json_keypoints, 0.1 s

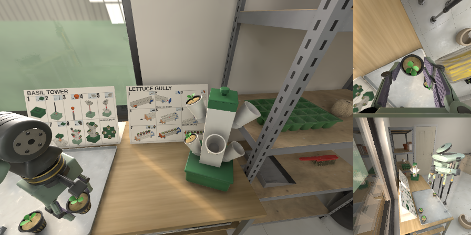R 494 169 962, 7 2 -100, -76 65 -4, 56. Base. Head -18 36. Camera 239 -27 1363, 77 -25 -59, -31 -95 0
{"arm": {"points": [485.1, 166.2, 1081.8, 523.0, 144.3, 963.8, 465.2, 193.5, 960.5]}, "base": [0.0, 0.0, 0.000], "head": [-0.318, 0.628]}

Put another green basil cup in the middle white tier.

{"arm": {"points": [470.4, 113.6, 1102.6, 510.9, 85.4, 987.0, 465.4, 144.7, 980.9]}, "base": [-0.2, 0.0, 0.000]}
